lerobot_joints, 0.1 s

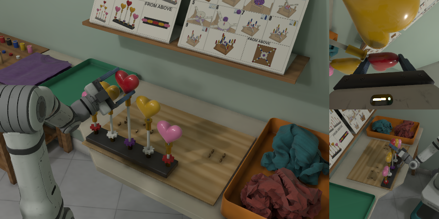R joints -50 -5 141 50 -79 15, 457 207 1102, 95 -4 30, -20 66 72, 82. Torso joints 301. Base. Camera -91 -639 1685, 54 62 -57, 77 -64 2
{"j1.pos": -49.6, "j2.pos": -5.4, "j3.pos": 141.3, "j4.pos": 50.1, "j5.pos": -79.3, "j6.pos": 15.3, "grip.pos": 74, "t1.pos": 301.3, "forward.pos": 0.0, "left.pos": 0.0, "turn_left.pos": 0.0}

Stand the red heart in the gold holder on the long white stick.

{"j1.pos": -49.6, "j2.pos": -5.4, "j3.pos": 141.3, "j4.pos": 50.1, "j5.pos": -79.3, "j6.pos": 15.3, "grip.pos": 93, "t1.pos": 301.3, "forward.pos": 0.1, "left.pos": 0.0, "turn_left.pos": 0.0}
